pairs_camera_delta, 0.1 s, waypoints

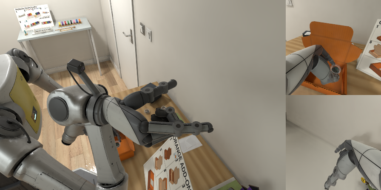R 73 11 313, 94 -32 12, 30 63 -72, 74, tips 9 -10 133, 16 112 134, 6 47 81, -11 43 71. L -139 253 950, 54 82 20, -61 54 -58, 21, tips 14 -22 134, 17 -70 135, 7 -49 68, -11 -47 60. Base. Camera 908, -4 -75 -66

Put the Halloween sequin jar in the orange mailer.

R: position x=+0 y=+0 z=+0 rotation rx=+0.0 ry=+0.1 rz=-0.1 grip=+1 thumb thumb_x=+0 thumb_y=+0 thumb_z=+0 index index_x=+0 index_y=+0 index_z=+0 middle middle_x=+1 middle_y=+0 middle_z=+1 ring ring_x=+0 ring_y=+0 ring_z=+0 | L: position x=+20 y=+23 z=+33 rotation rx=+0.0 ry=+0.2 rz=+0.2 grip=-15 thumb thumb_x=-2 thumb_y=-15 thumb_z=-3 index index_x=+2 index_y=+14 index_z=-4 middle middle_x=+0 middle_y=+0 middle_z=+0 ring ring_x=+0 ring_y=+0 ring_z=+0 | base forward=+0 left=+0 turn_left=+0.0
